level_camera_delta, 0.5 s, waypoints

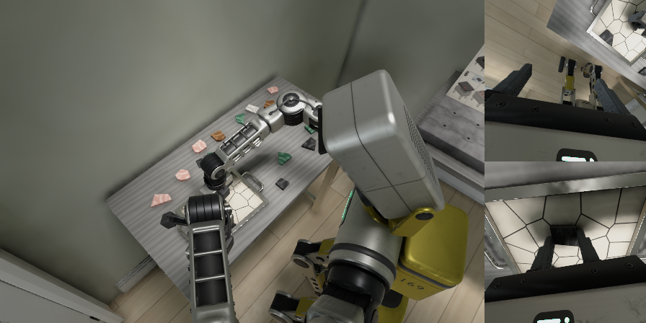R -81 933 494, 0 100 0, 63 0 78, 41. L -62 685 230, 0 100 0, 46 0 89, 110. Base. Camera 1766, 0 82 58, 100 0 0

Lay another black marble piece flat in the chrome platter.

R500501500500500500515 B500500500
